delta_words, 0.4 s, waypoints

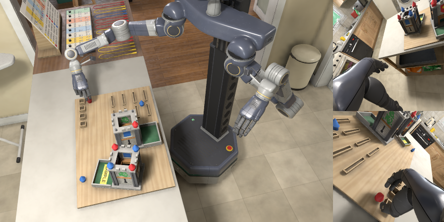R -482 1149 1096, 0 100 0, 35 0 -94, 37, tips 15 20 125, 23 73 125, 6 73 125, -10 40 66, -21 39 59. L 287 940 716, 0 100 0, 74 0 67, 96, tips 15 12 123, 21 -106 124, 4 -106 125, -13 -107 122, -28 -104 102. Base. Camera 1219, -3 77 64, 100 3 0

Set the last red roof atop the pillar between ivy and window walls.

R down 42 near 1 close 1t500500500i500500500m500500500r500500500l500500500 L right 0 B500500500
